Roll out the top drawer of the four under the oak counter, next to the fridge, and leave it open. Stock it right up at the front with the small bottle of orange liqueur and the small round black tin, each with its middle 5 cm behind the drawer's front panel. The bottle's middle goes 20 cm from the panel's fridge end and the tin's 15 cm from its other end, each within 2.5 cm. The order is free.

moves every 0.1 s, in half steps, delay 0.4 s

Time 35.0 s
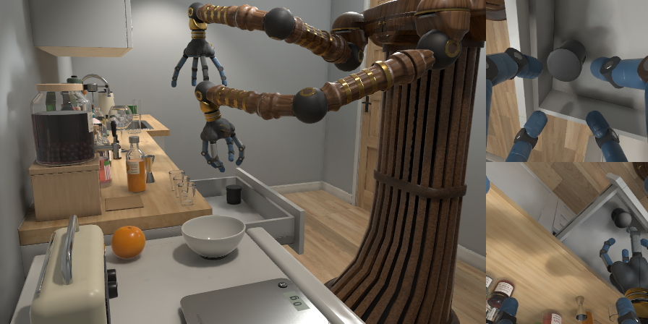C512 R455506674500600500535500406195t500390679i609500679m500609679r391500679e534454609 L483578619523596516471522407076t500547679i548500679m500452679r453500679e554519549

L459420444503480513500e496456467
L456426440503480513500
L454432436502480514500
L450440435502478514500
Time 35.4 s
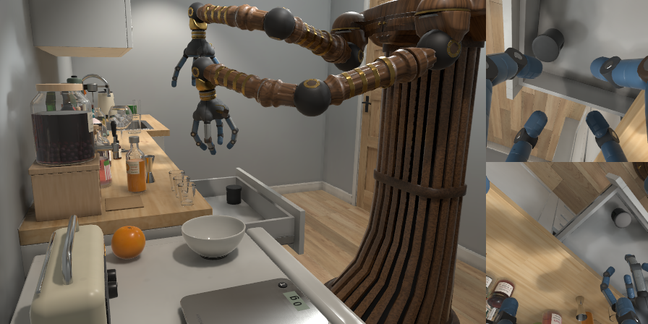C512 R455506674500600500534500406195t500390679i609500679m500609679r391500679e534454609 L475559609511597520482522404076t500547679i548500679m500452679r453500679e554513540

L447446431502478514500
L445456427504478515500
L442462424503478517500
L441472421501476516500e505476480
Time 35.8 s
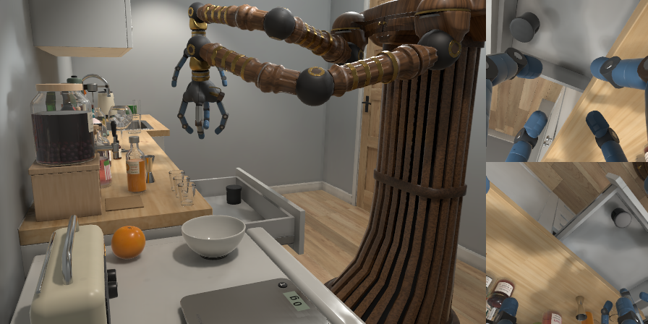C512 R455506674500600500535500406195t500390679i609500679m500609679r391500679e534454609 L464543596499597522494522403076t500547679i548500679m500452679r453500679e554504533

L441480421501476516500e504478484
L438486422504478515500e502482492
L437494421504478515500
L437498419501478516500
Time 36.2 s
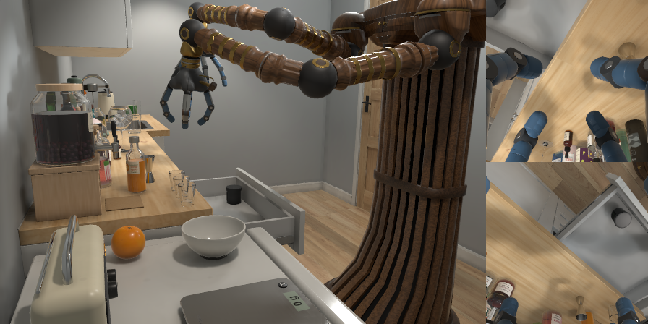C512 R455506674500600500534500406195t500390679i609500679m500609679r391500679e534454609 L451533580485596523508525403076t500547679i548500679m500452679r453500679e554499528

L442500424501480516500
L446500430502480514500
L454500441500482513500
L464500455499486511500
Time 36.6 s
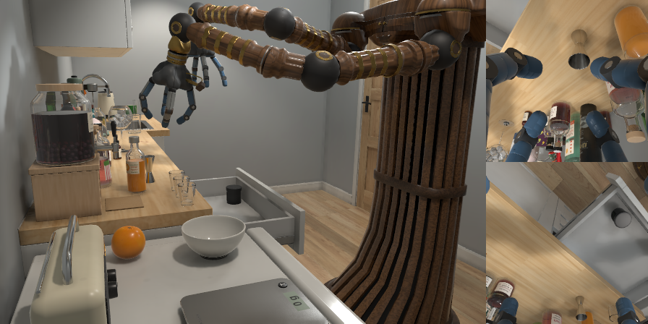C512 R455506674500600500534500406195t500390679i609500679m500609679r391500679e535454609 L437530563471593522522528407076t500547679i548500679m500452679r453500679e555494525

L477498470498492508500
L488498483499494506500
L496500494
L503500499
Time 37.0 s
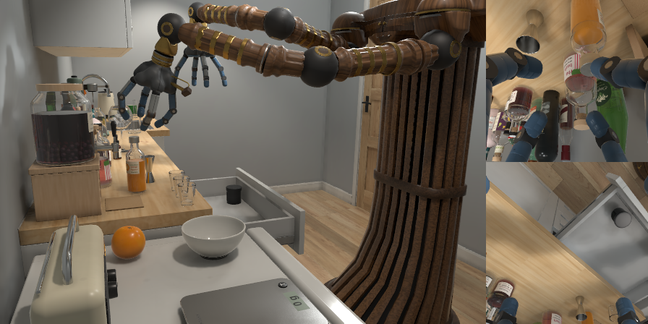C512 R455506674500600500535500406195t500390679i609500679m500609679r391500679e535454609 L424530547460590518532532411076t500547679i548500679m500452679r453500679e554491526

hold
hold
hold
hold
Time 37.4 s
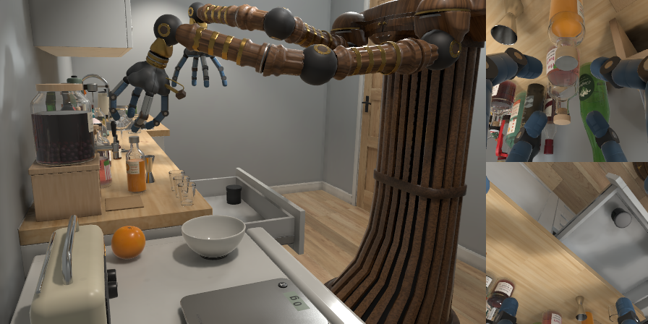C512 R455506674500600500534500406195t500390679i609500679m500609679r391500679e535454609 L419530542456588516535533412076t500547679i548500679m500452679r453500679e553490527

L504498504
hold
hold
hold
L504516502t500502500i502500500m500498500r498500500
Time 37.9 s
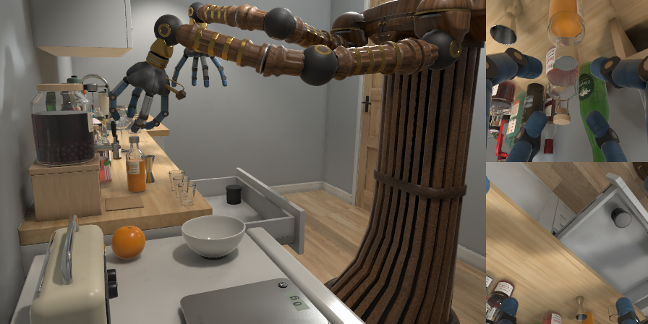C512 R455506674500600500535500406195t500390679i609500679m500609679r391500679e535454609 L419530542455588516535533412076t500547679i548500679m500452679r453500679e554491526

L504536502
L504556502
L503566499e498524513
L503570499e498522513
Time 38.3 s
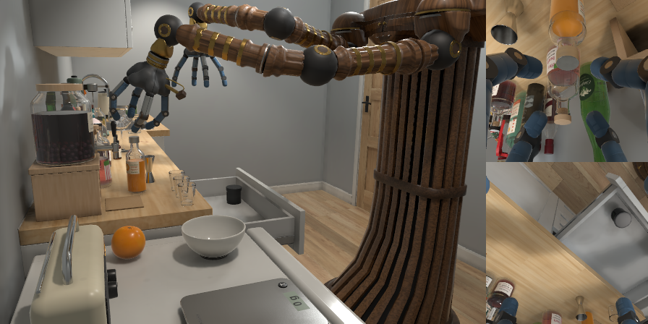C512 R455506674500600500535500406195t500390679i609500679m500609679r391500679e535454609 L419530543455588516535533412076t500547679i548500679m500452679r453500679e554491526

L504568500
L504558502
L504546502
L504534500
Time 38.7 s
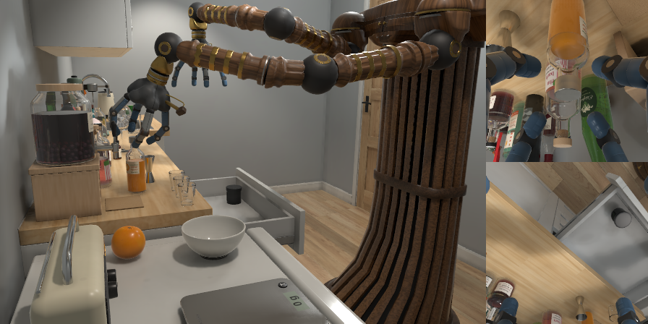C512 R455506674500600500535500406195t500390679i609500679m500609679r391500679e535454609 L419543543456588516535533412079t500549679i550500679m500450679r451500679e554496527

L504528500
L504526500
L505522503
L504510500
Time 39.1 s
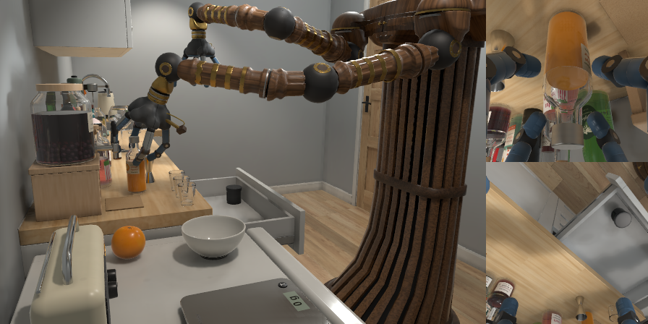C512 R455506674500600500535500406195t500390679i609500679m500609679r391500679e535454609 L419556543456588516535533412079t500549679i550500679m500450679r451500679e555502528

L504500500
hold
hold
hold
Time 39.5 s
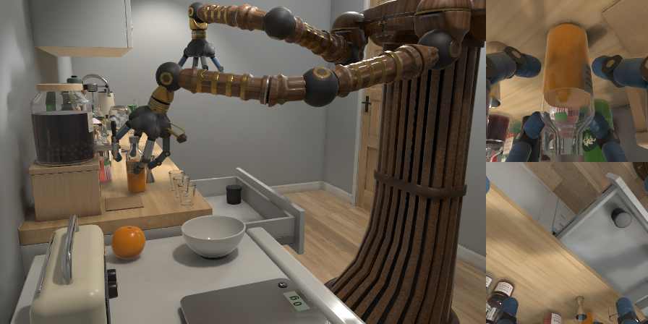C512 R455506674500600500535500406195t500390679i609500679m500609679r391500679e535454609 L419561543456588516535533412079t500549679i550500679m500450679r451500679e556505529

hold
Lt500494500i496500500m500505500r505500500
hold
Lt500494500i496500500m500505500r505500500
Lt500494500i496500500m500505500r505500500
Lt500494500i496500500m500505500r505500500
Lt500494500i496500500m500505500r505500500
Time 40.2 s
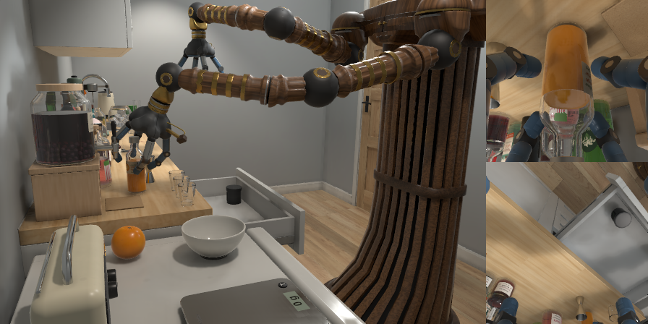C512 R455506674500600500535500406195t500390679i609500679m500609679r391500679e535454609 L419561542455588516535533412074t500546679i548500679m500452679r453500679e556506529

Lt500499500i496500500m500505500r505500500
Li496500500m500505500r505500500
Li496500500m500505500r505500500
Li499500500m500501500r505500500
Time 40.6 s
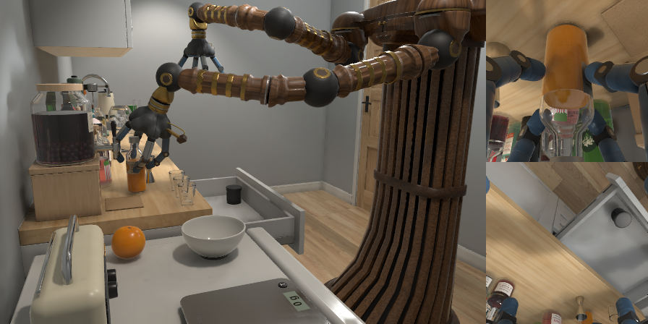C512 R455506674500600500535500406195t500390679i609500679m500609679r391500679e535454609 L419561542455588516535533412061t500539679i543500679m500458679r459500679e556506529

Lt500493497i493500497m500508497r508500497
Lt500481492i477500490m500524489r524500489
Lt500472486i462500480m500538479r537500478
Lt500470484i459501477m500541475r540500475
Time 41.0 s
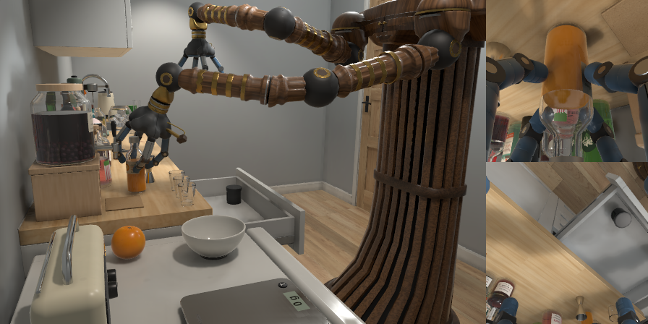C512 R455506674500600500535500406195t500390679i609500679m500609679r391500679e535454609 L419561542455588516535533412057t500539680i540500679m500462679r463500679e556506529

L504486500m500540476
L504468502r538500477
L504442502m499538478
L506418501
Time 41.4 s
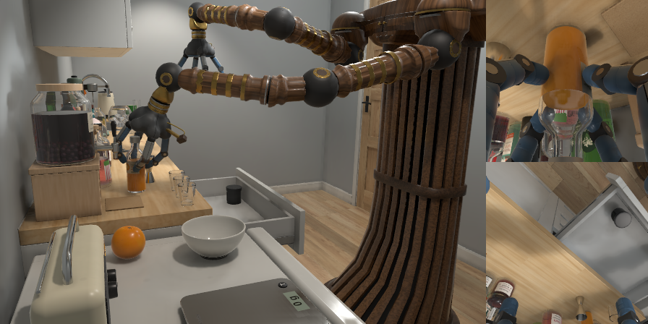C512 R455506674500600500534500406195t500390679i609500679m500609679r391500679e535454609 L419562542456588516535533412052t500536678i538499678m500465678r467500678e556505529

L516416504500502500500
L533426510500506500500e505478476
L554448513500516500500
L577472516500526500500
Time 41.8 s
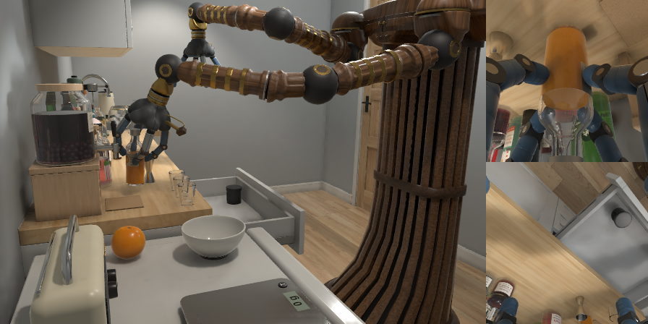C512 R455506674500600500535500406195t500390679i609500679m500609679r391500679e535454609 L419554542455588516535533412051t500536678i538499678m501466677r467500677e555503528

L594492522501534498500
L601498526501536498500
L605498528503536499500e546544454
L606500529501536498500e546538458
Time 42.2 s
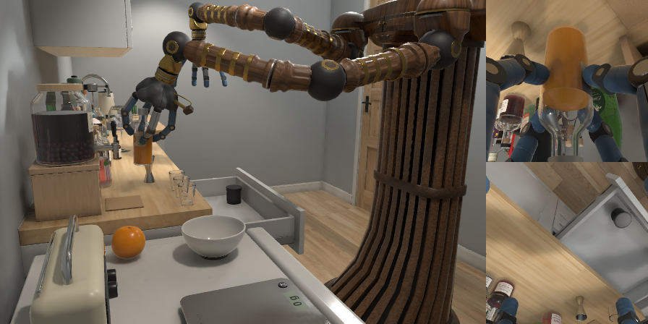C512 R455506674500600500535500406195t500390679i609500679m500609679r391500679e535454609 L427540545456588518528533410051t500536678i538499678m501466677r467500677e558501520

L605504528501538498500e542536465
L600508528502538496500i460502477r537499478e538536474
L597516526502538496500e537538480
L594520527502538496500e535536484
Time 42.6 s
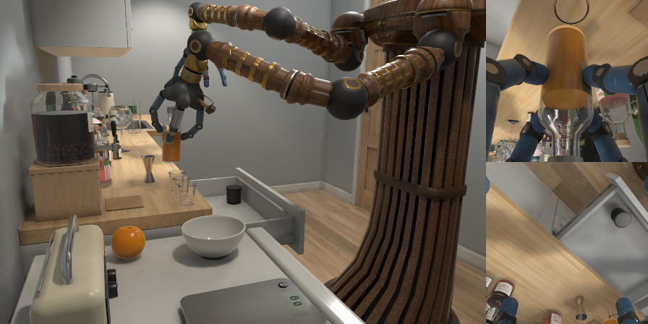C512 R455506674500600500535500406195t500390679i609500679m500609679r391500679e534454609 L449540551462588529504533406051t500536678i538499678m501466677r467500677e570512507

L594526527501538498500e537536485
L597532526501536498500e539540488
L597540526501536498500e539544493
L594546527501538498500e538544496
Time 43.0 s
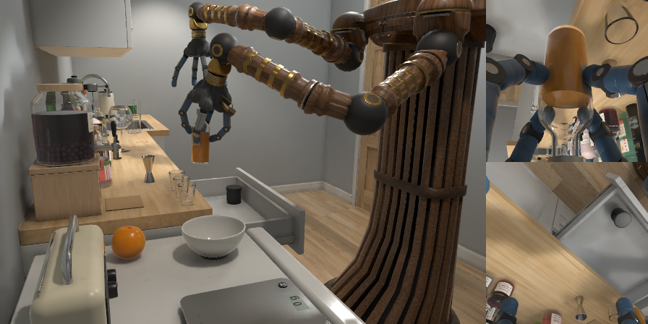C512 R455506674500600500535500406195t500390679i609500679m500609679r391500679e534454609 L470543557472588538478532408051t500536678i538499678m501466677r467500677e580521500

L589550527502538496500e537542498
L584554524501536498500e535540502
L574552522501532498500i459503476
L562544520499528497500
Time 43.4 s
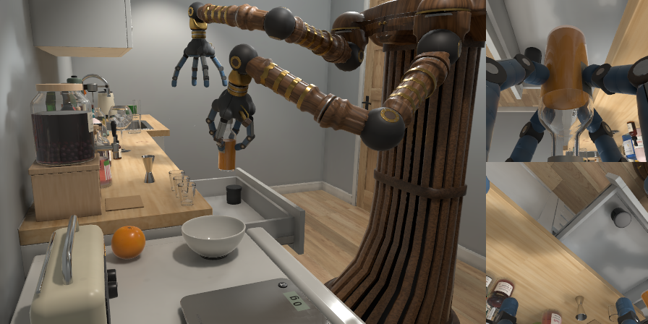C512 R455506674500600500535500406195t500390679i609500679m500609679r391500679e534454609 L491550562482588543455532417051t500536678i538499678m501466677r467500677e590530496

L548532515499522497500
L532522512501514498500
L520510505501508498500
hold
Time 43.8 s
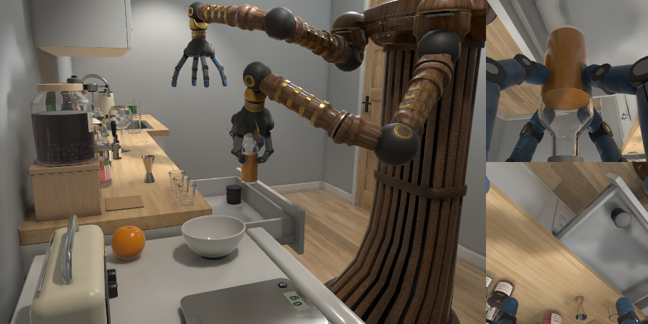C512 R455506674500600500535500406195t500390679i609500679m500609679r391500679e534454609 L508562567494588547436532431051t500536678i538500678m501466677r467500677e599540496

L504498502
hold
hold
hold
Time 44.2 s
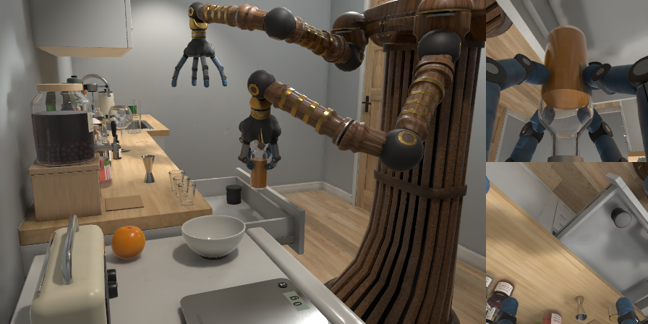C512 R455506674500600500535500406195t500390679i609500679m500609679r391500679e534454609 L514567569499588547430533437051t500536678i538500678m501466677r467500677e603544497

hold
hold
L499496502
hold
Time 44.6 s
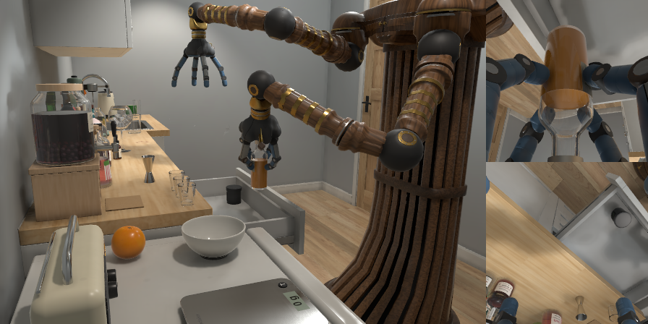C512 R455506674500600500535500406195t500390679i609500679m500609679r391500679e534454609 L514567569500588547430533437051t500536678i538500678m501466677r467500677e603544497

Lm498537479r536499479
hold
L504500502
L503514504497500501500
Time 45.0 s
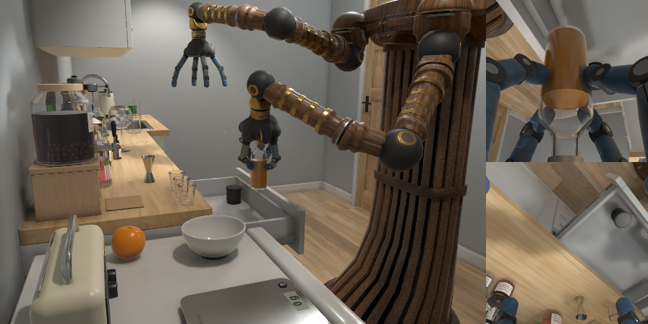C512 R455506674500600500535500406195t500390679i609500679m500609679r391500679e534454609 L514567569500588547430533437051t500536678i538500678m501466677r467500677e603544497

L503532504495500502500
L503548504494500499500
L503560504e509516509
L503566504
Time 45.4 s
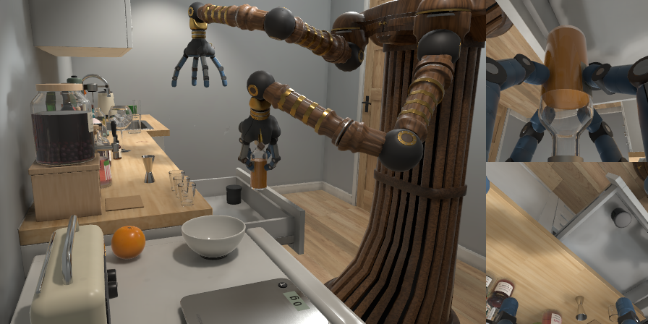C512 R455506674500600500535500406195t500390679i609500679m500609679r391500679e534454609 L514567569500588547430533437051t500536678i538500678m501466677r467500677e603544497

L502564501499500502500
L503560499
L502554501
L502542501
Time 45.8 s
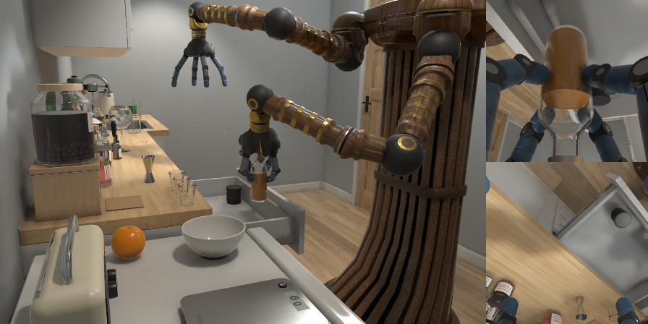C512 R455506674500600500535500406195t500390679i609500679m500609679r391500679e534454609 L514580570500590544430532436051t500536678i538500678m501466677r467500677e605548499

L502530501
L502520501
L502516501
L502514501t501471484i459504475
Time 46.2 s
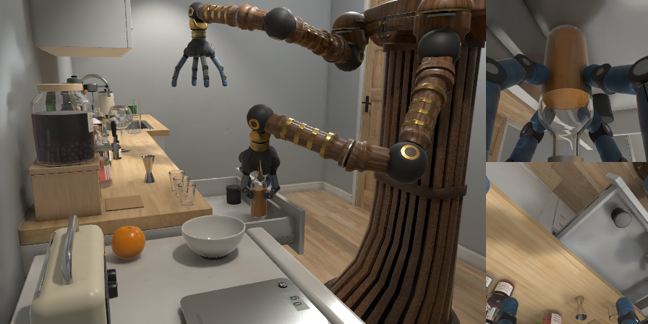C512 R455506674500600500535500406195t500390679i609500679m500609679r391500679e534454609 L514593569500590544430531436051t500536678i538500678m501466677r467500677e609553502

L502512501
L502506501
hold
hold
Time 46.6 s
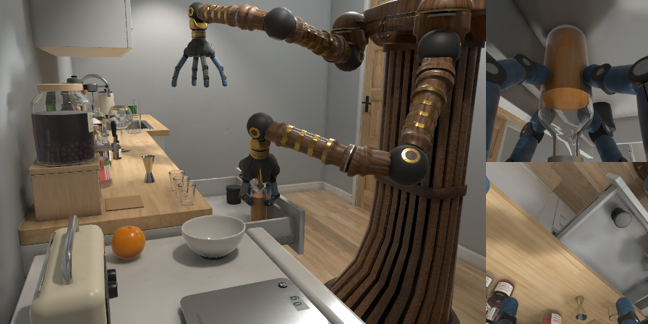C512 R455506674500600500535500406195t500390679i609500679m500609679r391500679e534454609 L514599569500590544430531436051t500536678i538500678m501466677r467500677e610556503

L502506501t501478489i468504483m499529485r528500485
Lt500492497i488501496m500511496r510500496
L500506500t500501500i501500500m501500500r500500501
Lt500502500m501500500r499500500
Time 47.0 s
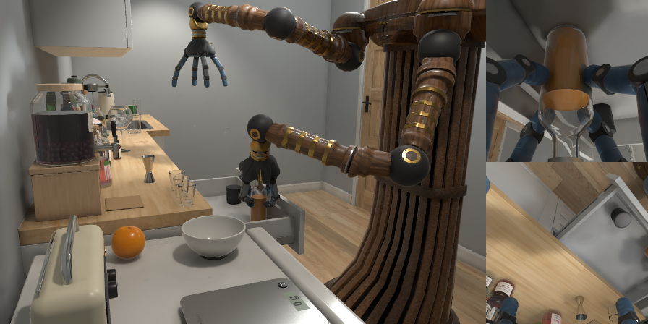C512 R455506674500600500535500406195t500390679i609500679m500609679r391500679e534454609 L514599570500590544429531436051t500536678i538499677m500465677r467500677e611556504

Lt500502500i502501500m501500500
Lt500502500i502502500m500500499r499500499
Lt500506500i506502500m500495499r494500499
Lt500508501i509502501m500491500r489501500
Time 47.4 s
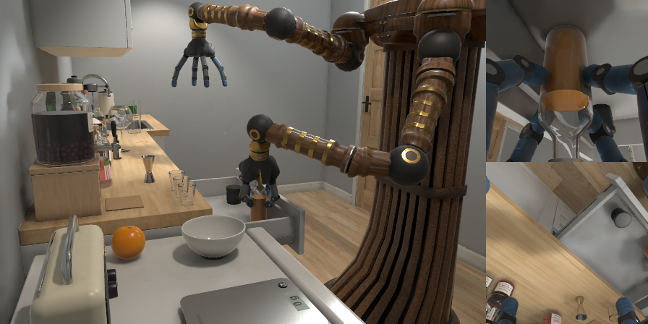C512 R455506674500600500535500406195t500390679i609500679m500609679r391500679e534454609 L514600569500590544429531436055t500537678i539497678m500462678r465499679e611556504

Li506501501m500491501
Li502500501m500495501r495500501
Li499500500m500496501
L502498501m500496501r500500501
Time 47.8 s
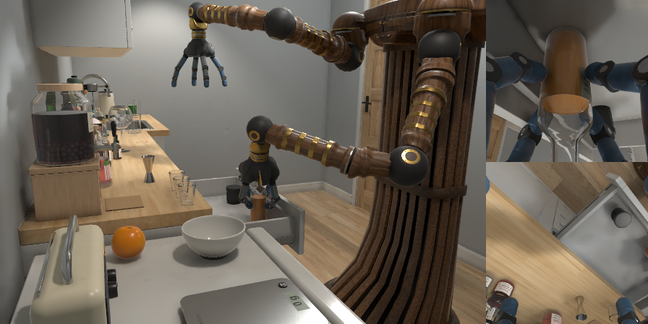C512 R455506674500600500535500406195t500390679i609500679m500609679r391500679e534454609 L514600569500590544430531436063t500542678i543499678m500460678r461499678e611556504

Li499500500
L499496502m501496501
L499494502m501496501
L502480501m501497501
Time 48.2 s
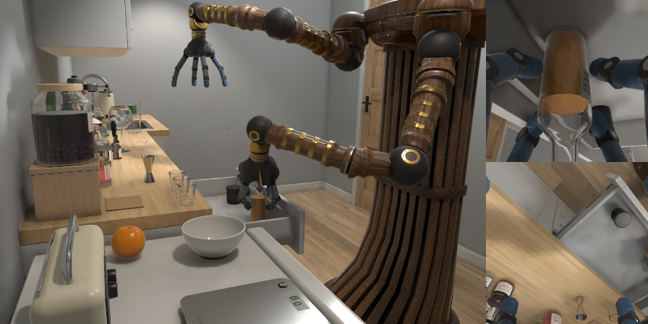C512 R455506674500600500535500406195t500390679i609500679m500609679r391500679e534454609 L514600569500590544430531436071t500546679i547500679m500456678r454500679e611556504

L502462501m500500501
L502442501m500502500e480474486
L503428504e476466481
L501416503
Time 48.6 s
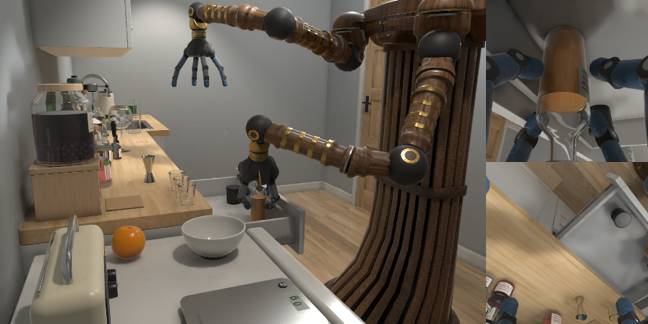C512 R455506674500600500534500406195t500390679i609500679m500609679r391500679e534454609 L513599569500590544430531436075t500546679i546500679m500452679r454500679e610556504

L501408503
L502402501
L502402501e464448478
L503402504e465424462
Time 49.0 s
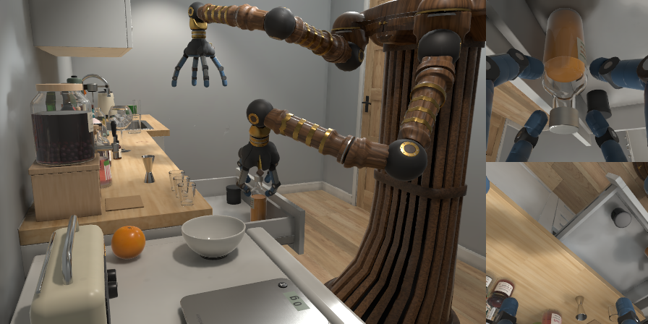C512 R455506674500600500535500406195t500390679i609500679m500609679r391500679e534454609 L513586569499590544430531436074t500546679i546500679m500453679r454500679e608551501

L504404502e466422465
L502414501e470442480
L501430503e475448483
L502450501e483448480
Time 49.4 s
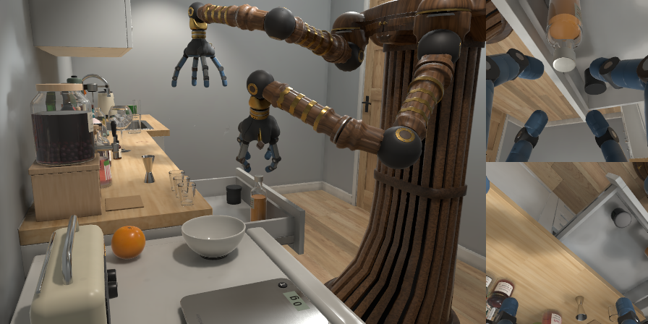C512 R455506674500600500535500406195t500390679i609500679m500609679r391500679e534454609 L513565569499590543430530436074t500546679i546500679m500453679r454500679e601542496

L502466501e490458484
L502484501
L502494501
hold
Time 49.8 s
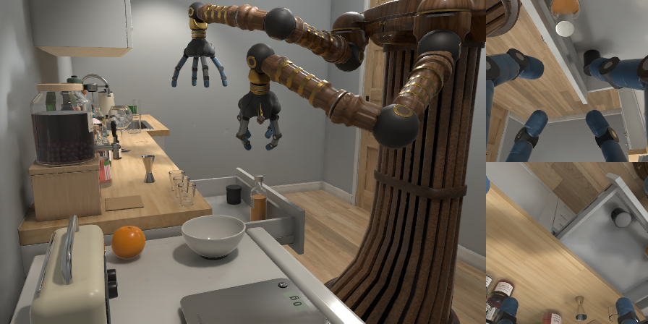C512 R455506674500600500535500406195t500390679i609500679m500609679r391500679e534454609 L513548569499590543429530436074t500546679i546500679m500453679r454500679e596528490

hold
hold
hold
hold
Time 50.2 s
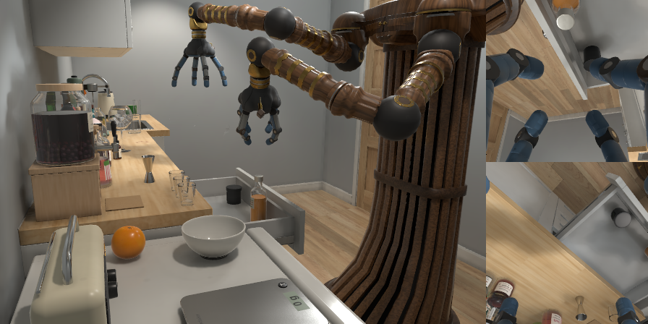C512 R455506674500600500534500406195t500390679i609500679m500609679r391500679e534454609 L514545569500590544429531436074t500546679i546500679m500453679r454500679e595523487

hold
hold
hold
hold
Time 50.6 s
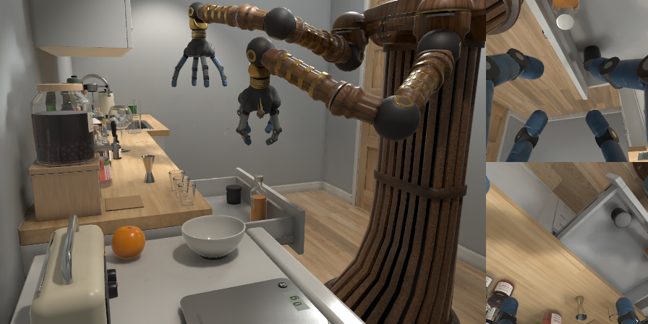C512 R455506674500600500535500406195t500390679i609500679m500609679r391500679e534454609 L514545569500590544429531436074t500546679i546500679m500453679r454500679e595523488

hold
hold
